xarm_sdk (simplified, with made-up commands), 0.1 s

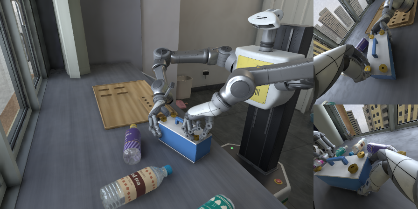R 673 62 40, -16 80 -58, 98 20 0, 85, tips 10 0 134, 26 105 137, 8 98 136, -11 46 60. L 664 233 108, 1 1 -100, -67 75 0, 14, tips 16 -36 133, 26 -67 135, 7 -64 135, -11 -47 60. Base. Camera 1076 702 521, -43 -79 -43, -88 48 0
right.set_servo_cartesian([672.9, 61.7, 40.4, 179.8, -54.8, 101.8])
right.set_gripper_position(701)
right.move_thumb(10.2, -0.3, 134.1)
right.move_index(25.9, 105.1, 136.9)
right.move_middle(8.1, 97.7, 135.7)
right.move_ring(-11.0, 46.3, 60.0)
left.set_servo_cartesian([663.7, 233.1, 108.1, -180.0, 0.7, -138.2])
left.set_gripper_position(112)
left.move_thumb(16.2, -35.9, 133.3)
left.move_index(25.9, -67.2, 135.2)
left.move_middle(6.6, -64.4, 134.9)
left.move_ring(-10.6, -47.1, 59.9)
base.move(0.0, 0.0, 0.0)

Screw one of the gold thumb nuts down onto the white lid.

right.set_servo_cartesian([673.0, 61.7, 40.4, 179.7, -54.9, 102.0])
right.set_gripper_position(578)
right.move_thumb(5.2, 30.7, 133.0)
right.move_index(25.3, 99.6, 138.1)
right.move_middle(7.5, 78.4, 133.6)
right.move_ring(-11.0, 46.4, 60.1)
left.set_servo_cartesian([663.9, 233.9, 107.9, -179.6, 0.2, -161.2])
left.set_gripper_position(5)
left.move_thumb(18.1, -63.4, 122.4)
left.move_index(23.1, -51.1, 129.2)
left.move_middle(6.3, -52.5, 128.8)
left.move_ring(-10.6, -47.2, 60.0)
base.move(0.0, 0.1, 0.0)
